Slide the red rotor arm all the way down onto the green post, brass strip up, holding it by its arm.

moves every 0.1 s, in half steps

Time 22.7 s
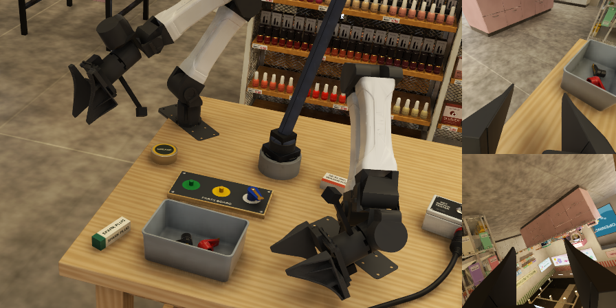C531 R428682581433542438561483422075 L539684467413537469474520595075

L500500500500500500465
L495498503497506495500
L488496511492514486500
L476490522482530471500
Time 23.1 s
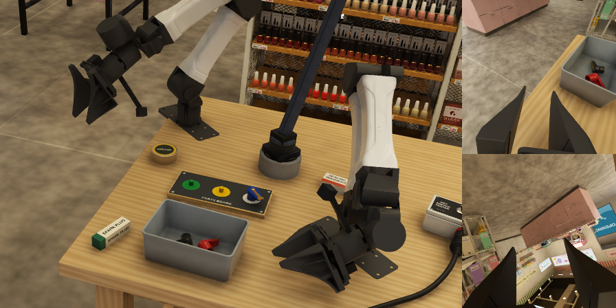C531 R428682581433542438561483422075 L537683468413542473482524595040

L464488532473550458500
L454488539466564451500
L452488543459572448500
L455492544456576450500
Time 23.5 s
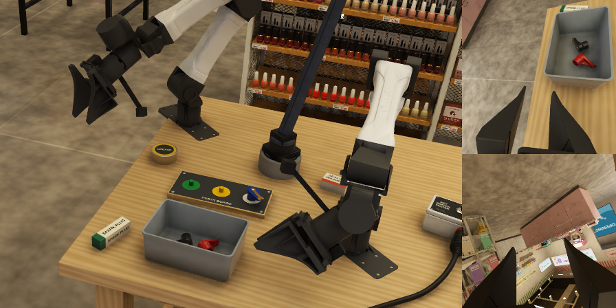C531 R428682581433542438561483422075 L529681475422563492527544586040

L458494541457578452500
L460496540456580455500
L461498542457580459500
L462504544455584460500
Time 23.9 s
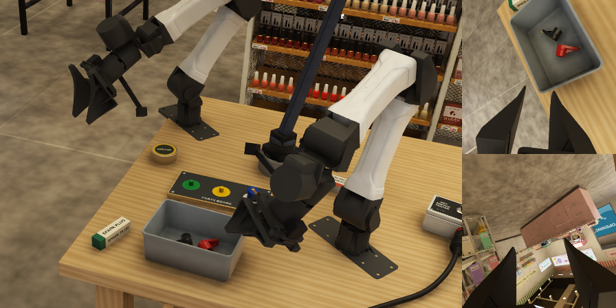C531 R428682581433542438561483422075 L520680482444583505576549542040

L464506542454586462500
L465506541452588466500
L466506538453588467500
L468512535455586470500
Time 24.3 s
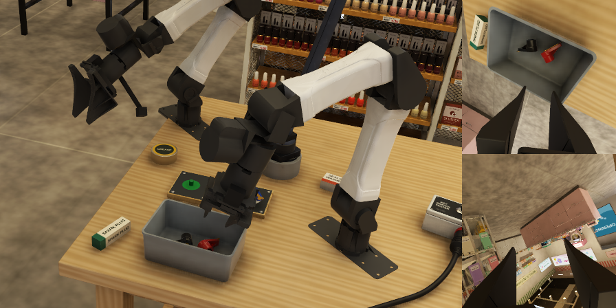C531 R428682581433542438561483422075 L511681490469595499591529470040

L469516529456582472500
L478530525466568475500
L487546519476548483500
L499552513486528488500
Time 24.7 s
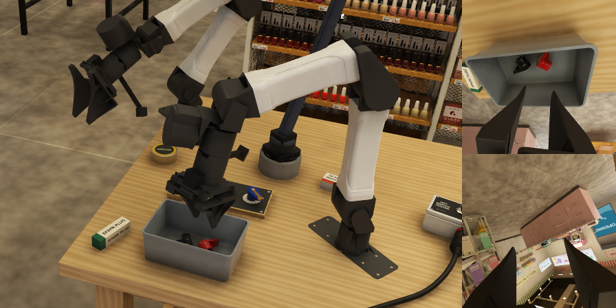C531 R428682581433542438561483422075 L505687494477597489575510435040

L505544504
L508530501
hold
hold
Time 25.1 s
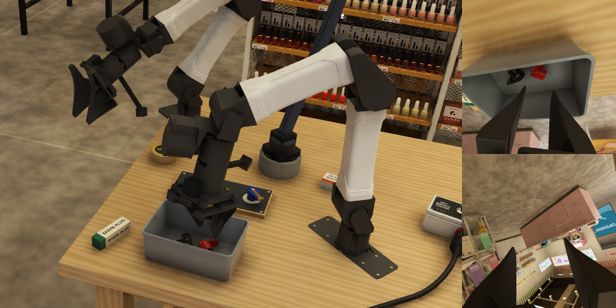C531 R428682581433542438561483422075 L504692495477596488573509433040

L512506499500508493500
hold
hold
L504506499499506498500
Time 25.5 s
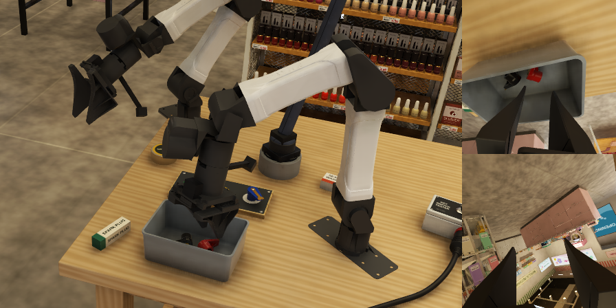C531 R428682581433542438561483422075 L505693495479597488572507431040

L501514502501504502500
L496528505505504507500
L495538506507504510500
L493540505507502510500
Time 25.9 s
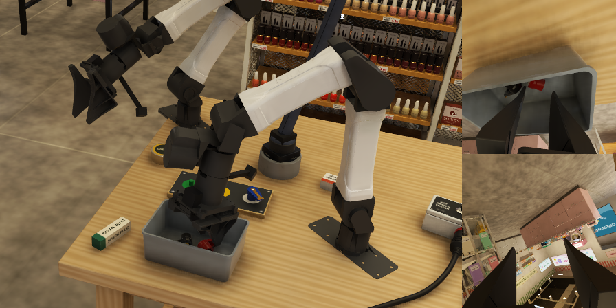C531 R428682581433542438561483422075 L505699496474596492570513430040

L495538503
L497530502502502503500
L500526500
L502518499
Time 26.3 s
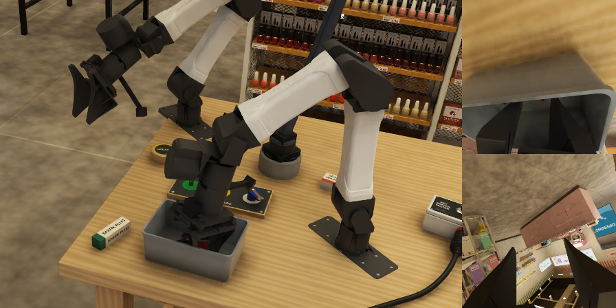C531 R428682581433542438561483422075 L504704496472596493570515430040

hold
hold
L501504502500500500460
hold
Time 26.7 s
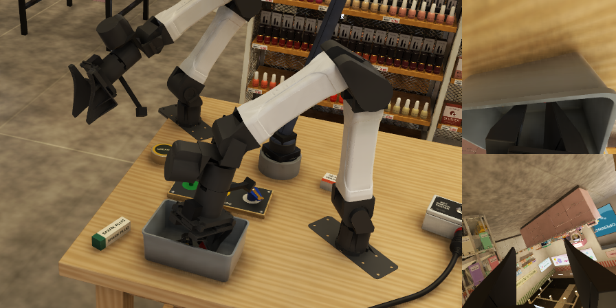C531 R428682581433542438561483422075 L504704496472596492570515430026

hold
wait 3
R511498495499496496461 L502490499
R528496488499488491500 L500472497
R551490479500480483500 L497438492
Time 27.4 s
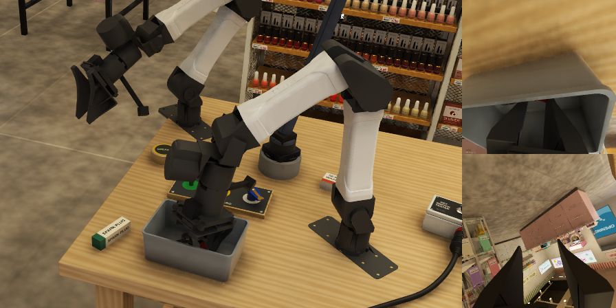C531 R431682580436544436562481424045 L504703496473596493570514430026

R570484468500470476500 L494408487
R583480462499466471500 L488392489499500506500
R590480461500464468500 L487396499503496508500
R593482459502464467500 L483422529509490516500
